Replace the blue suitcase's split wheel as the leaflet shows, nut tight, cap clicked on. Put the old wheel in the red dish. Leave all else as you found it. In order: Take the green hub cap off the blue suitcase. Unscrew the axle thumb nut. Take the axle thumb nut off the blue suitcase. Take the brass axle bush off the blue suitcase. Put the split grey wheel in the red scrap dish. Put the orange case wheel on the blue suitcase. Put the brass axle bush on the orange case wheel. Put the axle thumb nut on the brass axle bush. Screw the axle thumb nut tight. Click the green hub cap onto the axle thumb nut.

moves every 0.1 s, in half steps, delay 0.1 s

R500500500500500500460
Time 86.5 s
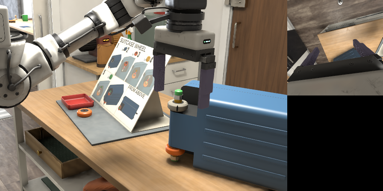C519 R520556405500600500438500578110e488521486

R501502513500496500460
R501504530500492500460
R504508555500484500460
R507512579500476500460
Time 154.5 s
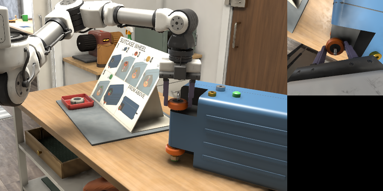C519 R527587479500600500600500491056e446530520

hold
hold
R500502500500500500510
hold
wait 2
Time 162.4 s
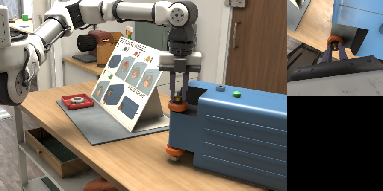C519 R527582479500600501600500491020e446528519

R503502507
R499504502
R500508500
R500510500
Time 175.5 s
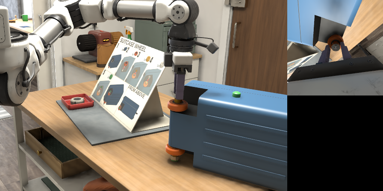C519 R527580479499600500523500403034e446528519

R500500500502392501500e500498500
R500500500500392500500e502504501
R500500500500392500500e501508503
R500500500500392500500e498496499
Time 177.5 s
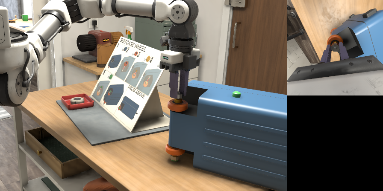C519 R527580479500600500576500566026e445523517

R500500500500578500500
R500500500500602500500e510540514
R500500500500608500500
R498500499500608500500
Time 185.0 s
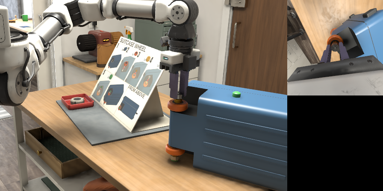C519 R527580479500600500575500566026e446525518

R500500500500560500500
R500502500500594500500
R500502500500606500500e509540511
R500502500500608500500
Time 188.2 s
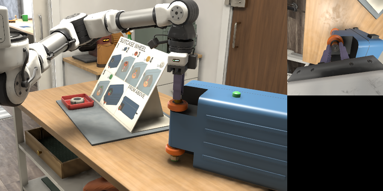C519 R527581479500600500529500596026e450541522

R500502500500500500510
R500502500500500500508
hold
hold
R500500500500482500500
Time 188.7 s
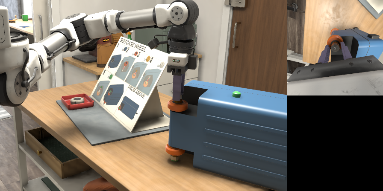C519 R527581479500600500529500596034e450541522

R500500500500440500500
R500498500500406500500
R500498500500394500500
R502500501500394500500
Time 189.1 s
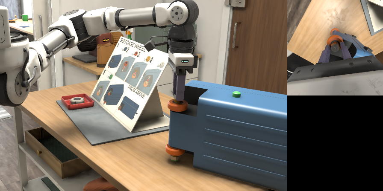C519 R527581479500600500470500595034e449537521

R500500500500392500500e491464492
R500500500500392500500
R500500500500392500500
R500500500500392500500e493482496
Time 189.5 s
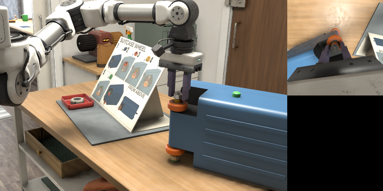C519 R527581479500600500410499543034e447529520

R500500500500392500500e498494499
R500500500500392500500e498494499
R500500500500392500500e499504502
R500500500500392500500
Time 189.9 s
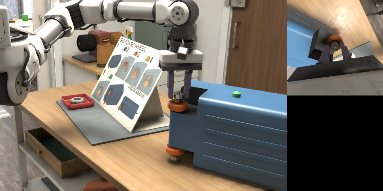C519 R527581479499600500407500464034e446528519

R500500500500392500500e502504501
R500498500500392500500e499504502
R500500500500394500500e499504502
R500500500500392500500e500502500
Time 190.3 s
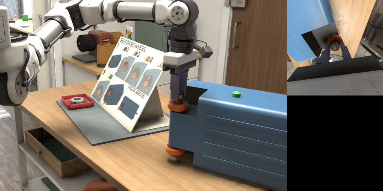C519 R527581479500600500463500407034e446528519

R500500500500392500500e498496499
R500500500500392500500e502504501
R500500500502392501500
R500502500500392500500e500500500
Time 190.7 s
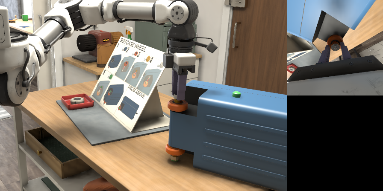C519 R527581479499600500542500409034e446528519

R500500500500392500500e499502502
R500500500500392500500e502506501
R500500500502392501500e502504501
R500500500500392500500e498496499
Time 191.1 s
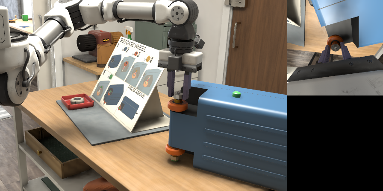C519 R527581479500600500595501469034e446529519

R500500500500392500500e500500500
R500500500500392500500
R500500500500392500500e496476492
R500500500500410500500
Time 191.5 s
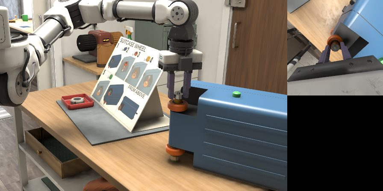C519 R527581479500600500588500548034e446526518

R500500500500452500500
hold
R500500500500498500500
hold
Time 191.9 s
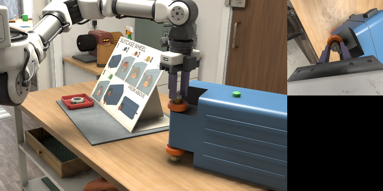C519 R527581479500600500575500566034e445524518

hold
R500500500500502500466
hold
R500500500500500500500
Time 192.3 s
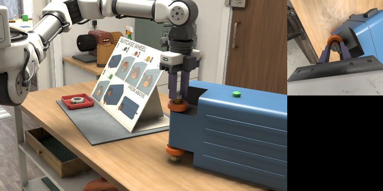C519 R527581479500600500576500566034e445524518

hold
hold
R500500500
R500500500500516500500
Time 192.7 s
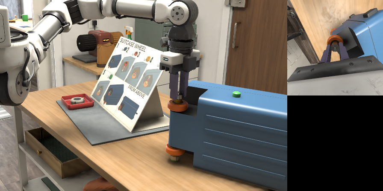C519 R527581479500600500575500566025e445524518

R500500500500558500500
R500500500500594500500
R500500500500606500500e508540513
R500500500500608500500
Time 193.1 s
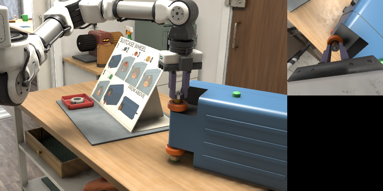C519 R527581479500600500599500512025e447530520

R498500499500608500500
R498500499500608500500
R498500499500608500500
R498500499500608500500e510536507
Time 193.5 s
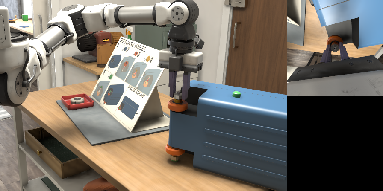C519 R528581479500600500577500436025e448536521

R497500501500608500500e503512502
R497500501500608500500e498496499
R497500501500608500500
R497500501500608500500e498494499
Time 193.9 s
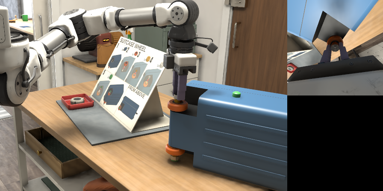C519 R528581479500600500506500400025e449539522

R497500501502608501500
R497500501502606501500e502504501
R496500502500606500500e497490498
R496500502500608500500
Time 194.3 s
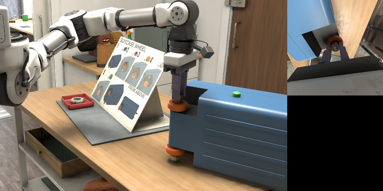C519 R528581479500600500431500427025e449538522

R496500502502608501500e500500500
R498500503502608501500e498492499
R498500503502608501500
R498500503502608501500e500500500
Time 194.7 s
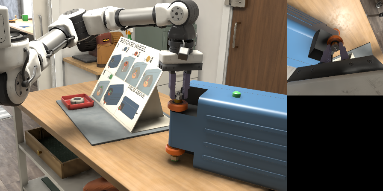C519 R527581479500600500400500500025e449539522

R498500503500608500500e497490498
R498500503500606500500
R499500502500606500500e500502500
R501500503500608500500e498494499
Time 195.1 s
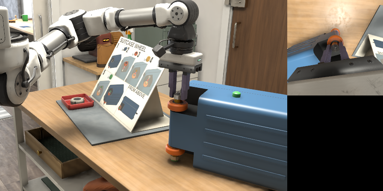C519 R527581479500600500431500573025e449539522

R501500503500608500500
R501500503500608500500
R501500503500608500500
R499500502500590500500
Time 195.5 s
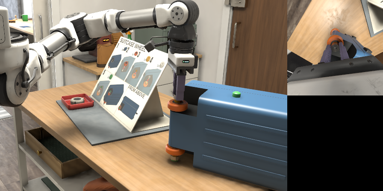C519 R527581479499600500507500600025e450542522

R500500500500548500500
R500500500500514500500
hold
hold
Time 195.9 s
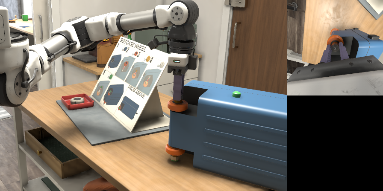C519 R527581479499600500528500596025e451544522

R500500500500500500510
R500500500500500500508
hold
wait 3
R500500500500484500500
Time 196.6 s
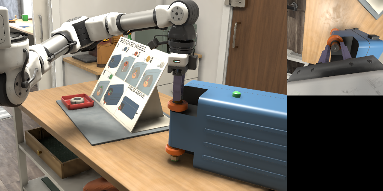C519 R527581479499600500528500596033e451544522

R500500500500446500500
R500500500500414500500
R500500500500400500500
R500500500500398500500
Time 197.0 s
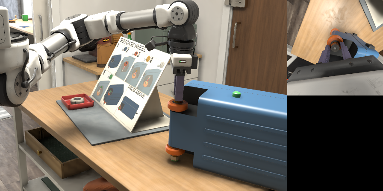C519 R527581479499600500482500598033e449540522

R500500500500400500500
R500500500500400500500
R500500500500400500500
R499500502500400500500e490462491
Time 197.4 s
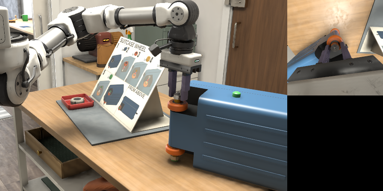C519 R527581479499600500419499558033e448534521

R500500500500398500500
R500498500500398500500e493472493
R500498500500400500500e500500500
R502500501500400500500
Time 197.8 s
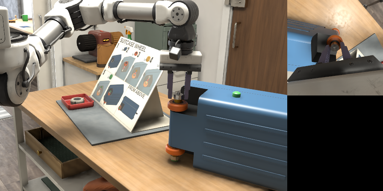C519 R527581479499600500401499486033e446529519

R502502501500400500500e500500500
R500500500501398498500e501506503
R498500499500398500500
R500500500500400500500e502504501
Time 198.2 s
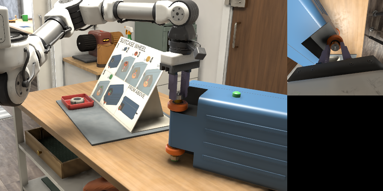C519 R527581479500600500438500421033e446528519

R500500500500400500500
R500500500500400500500e500500500
R500500500500398500500e502504501
R500500500500398500500e500500500
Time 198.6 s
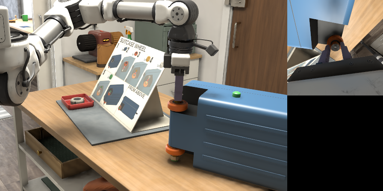C519 R527581479500600500510500400033e446529519

R500500500500400500500e502504501
R500500500500416500500
R500500500500454500500
hold
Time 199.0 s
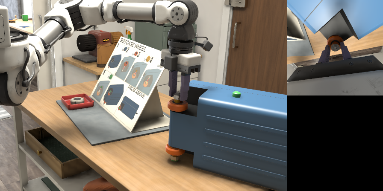C519 R527581479500600500569500428033e446528519

hold
R500500500500500500466
hold
hold
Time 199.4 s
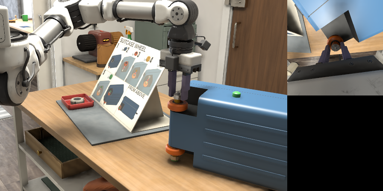C519 R527581479500600500571500429031e446528519

hold
R499500502500504500500
R499500502502536501500e507518504
R499500502502578501500
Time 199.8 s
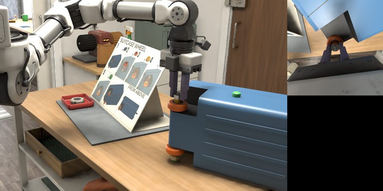C519 R527581479500600500567500426026e447529520

R499502502500602500500
R499502502500606500500
R499502502500606500500
R499502502500606500500
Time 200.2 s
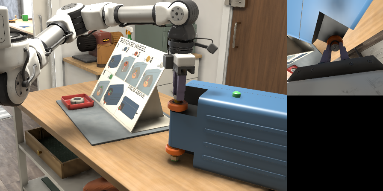C519 R527581479500600500499500400026e448536521

R499502502500606500500e505518503
R499502502500606500500e500500500
R499502502500606500500
R499502502500606500500e502506501
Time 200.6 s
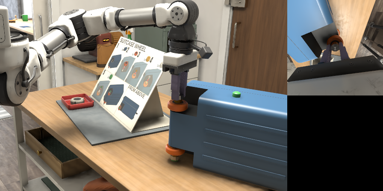C519 R527581479500600500427500431026e449539522

R499502502500606500500e498494499
R499502502500604500500
R499502502502582501500
R499502502500556500500e498496499
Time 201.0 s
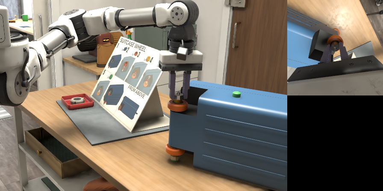C519 R527581479500600500400500502026e449540522

R499502502500542500500e491474496
R499502502502540501500
R499502502500540500500
R499502502500538500500
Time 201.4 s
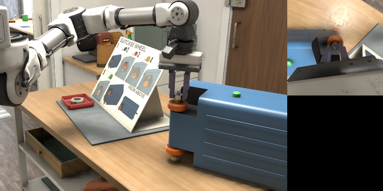C519 R527581479500600500406500535026e449538522

R499502502500538500500
R499502502500540500500
R497500501502540501500
R497500501502538501500e498494499
